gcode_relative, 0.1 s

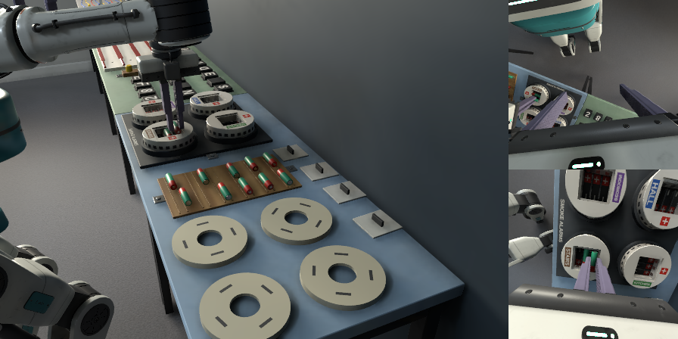R 410 -255 51, 0 0 -100, 85 -52 0, 13. L 328 89 285, 0 0 -100, 0 100 0, 128. Base. Camera -248 -979 483, 69 52 -51, 59 -81 -2

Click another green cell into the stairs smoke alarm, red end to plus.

T1 G91 G1 X0.2 Y0.3 Z0.0 A0.3 B-0.1 C-0.1 S27.8
